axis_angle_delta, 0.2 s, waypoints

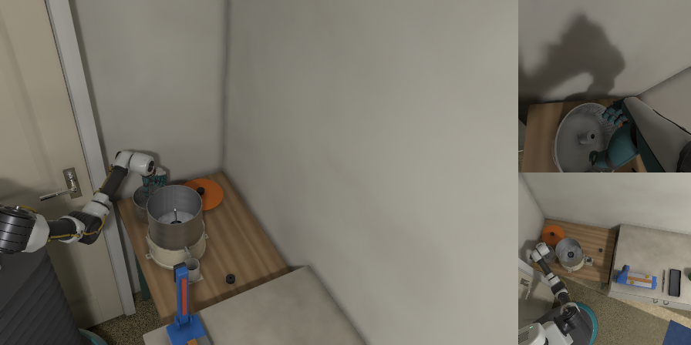R 624 -224 136, -12 2 -99, 99 5 -12, 62, tips 15 8 125, 21 85 126, 4 85 125, -12 86 121, -28 88 109. Base. Camera -490 -912 1390, 73 16 -67, 28 -96 8

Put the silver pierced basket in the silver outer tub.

position: -0.2 0.2 -1.2; rotation: -0.73 0.43 0.54 2.2; gripper: 6.2; thumb: 0.0 0.1 0.0; middle: 0.0 0.0 0.0; ring: 0.0 0.0 0.0; little: 0.0 0.0 0.0
base: 0.0 0.0 0.0
